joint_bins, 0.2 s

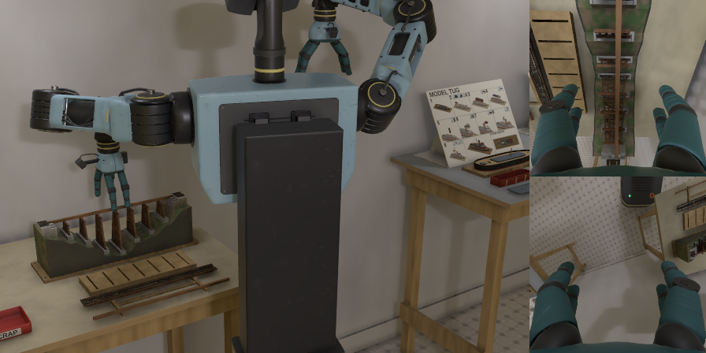R joints 136 40 -121 78 -57 98 121, 508 -258 492, 0 0 -100, 0 100 0, 112, tips 19 -66 131, 19 66 131, -19 66 131, -19 -66 131. L joints 87 53 -106 82 -89 72 48, 525 326 167, 0 0 -100, 94 34 0, 109, tips 18 63 132, 19 -62 133, -19 -62 132, -19 62 133. Torso joints 862. Base. Camera -1327 329 881, 92 -21 -34, -23 -97 0

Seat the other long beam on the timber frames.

128 128 128 128 128 128 128 255 128 128 128 128 128 128 128 128 128 128 128 128 128 128 128 128 128 128 128 255 128 128 128 128 128 128 128 128 128 128 128 128 128 128 128 128
